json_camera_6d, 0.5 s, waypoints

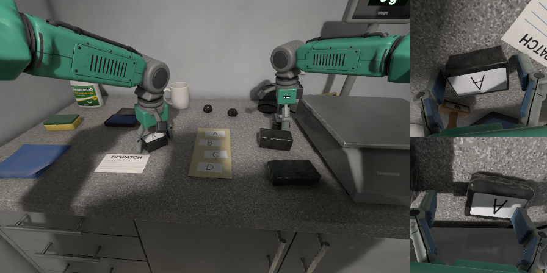R 272 -53 659, 16 81 57, 22 -59 78, 100. L -155 17 581, -11 75 65, -75 37 -55, 93. Base. Head -12 33. Camera 506, 0 -84 -55
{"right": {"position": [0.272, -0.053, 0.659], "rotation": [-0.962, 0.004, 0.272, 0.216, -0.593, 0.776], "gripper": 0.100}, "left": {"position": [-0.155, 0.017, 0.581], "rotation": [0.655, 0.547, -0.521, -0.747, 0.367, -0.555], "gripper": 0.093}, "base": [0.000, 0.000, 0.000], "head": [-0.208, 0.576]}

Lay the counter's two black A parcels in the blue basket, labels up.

{"right": {"position": [0.270, -0.074, 0.660], "rotation": [-0.962, 0.027, 0.273, 0.216, -0.537, 0.816], "gripper": 0.095}, "left": {"position": [-0.155, 0.016, 0.584], "rotation": [0.655, 0.547, -0.521, -0.747, 0.365, -0.556], "gripper": 0.093}, "base": [0.000, 0.000, 0.000], "head": [-0.208, 0.576]}
